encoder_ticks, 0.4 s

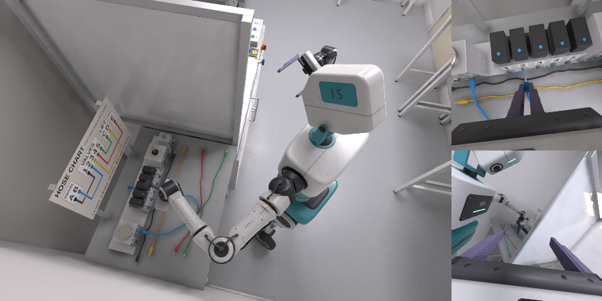R joints 29 31 25 123 -58 92 -43, 341 -171 353, 11 99 -7, 92 -8 39, 128. L joints 62 90 -65 98 -103 72 40, 443 575 56, 29 17 -94, 50 -86 0, 12. Torso joints 391. Base. Camera 8 609 1243, 30 -33 -89, -72 -69 1
2379,2406,2330,3449,1385,3098,1554,128,2757,3075,1307,3162,878,2867,2506,12,391,0,0,2048

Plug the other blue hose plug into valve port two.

2379,2406,2331,3449,1385,3098,1554,128,2762,3057,1313,3134,876,2877,2497,0,391,0,0,2048
